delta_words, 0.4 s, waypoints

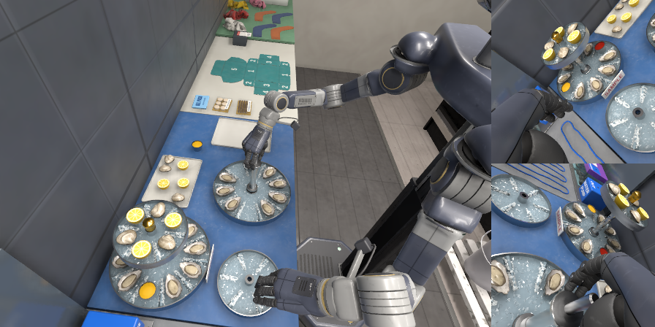R 84 719 682, -1 100 -1, -58 -1 -81, 41, tips 15 18 124, 24 73 125, 6 74 125, -10 43 56, -22 42 50. L 130 606 177, 0 100 0, 90 0 -43, 96, tips 15 12 123, 21 -106 124, 4 -106 125, -13 -107 122, -28 -104 102. Base. Camera 910, 5 73 68, 100 -6 0

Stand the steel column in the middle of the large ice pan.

R down 8 tipnear 1 close 13t501502500i500499500m500499500r500499501l500500500 L away 1 tipaway 0 B500500500
